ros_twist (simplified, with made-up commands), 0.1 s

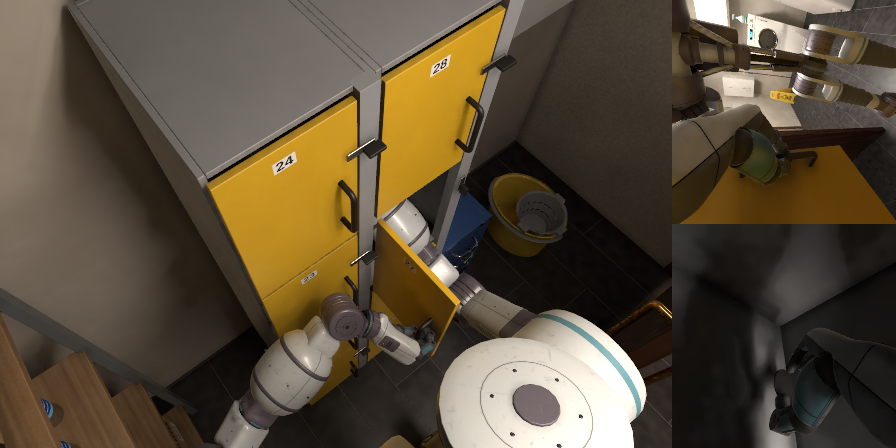R 764 -333 32, -18 -34 -92, 83 -56 4, 25, tips 24 27 133, 25 89 135, 9 55 81. L 285 -86 169, 3 -74 -67, 100 5 -1, 0, tips 20 -52 152, 30 -64 155, 6 -59 151. Camera 87 263 1442, 39 -26 -88, -60 -80 -4

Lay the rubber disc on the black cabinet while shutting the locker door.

right_twist: {linear: {x: -0.130, y: 0.014, z: 0.023}, angular: {x: 0.04, y: -0.25, z: 0.26}}
right_gripper: {position: 0.010}
right_thumb: {thumb_x: -0.012, thumb_y: 0.003, thumb_z: 0.000}
right_index: {index_x: 0.000, index_y: 0.000, index_z: 0.000}
right_middle: {middle_x: 0.000, middle_y: 0.000, middle_z: 0.000}
left_twist: {linear: {x: 0.001, y: 0.000, z: 0.000}, angular: {x: 0.00, y: 0.00, z: 0.00}}
left_gripper: {position: 0.000}
left_thumb: {thumb_x: 0.000, thumb_y: 0.000, thumb_z: 0.000}
left_index: {index_x: 0.000, index_y: 0.000, index_z: 0.000}
left_middle: {middle_x: 0.000, middle_y: 0.000, middle_z: 0.000}
